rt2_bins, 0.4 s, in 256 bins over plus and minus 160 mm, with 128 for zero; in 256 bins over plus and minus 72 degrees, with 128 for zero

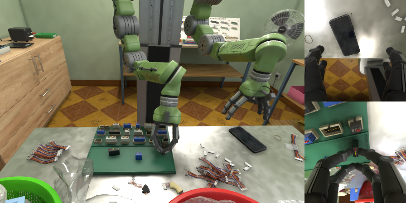R 576 -26 49, 40 -9 -91, 21 98 0, 8, tips 19 -12 146, 18 12 146, -18 4 145, -18 -5 145. L 467 302 117, 0 0 -100, 0 -100 0, 126, tips 18 74 147, 18 -74 147, -18 -74 147, -18 74 147. Base. Camera 998 -104 490, -85 6 -51, 5 100 4

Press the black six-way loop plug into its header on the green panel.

0 125 126 150 128 128 120 255 128 128 128 128 128 128 128 128 128 128 128 128 128 128 128 128 128 128 0 128 128 128 128 128 128 128 128 128 128 128 128 128 128 128
